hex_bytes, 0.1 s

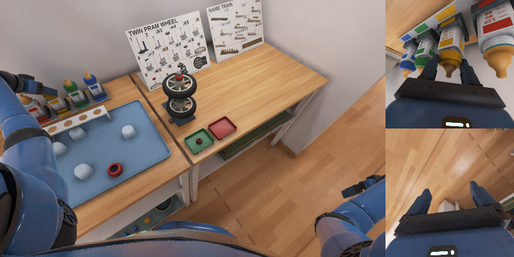R 679 737 183, 0 100 0, -99 0 12, 94. L -652 544 582, 7 82 57, -99 1 11, 53. Base. Head 7 55. Camera 1448, 0 82 58, 100 0 0

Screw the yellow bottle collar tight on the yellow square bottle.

8008008008008008000008008008008087FB82551E8008007FD800800
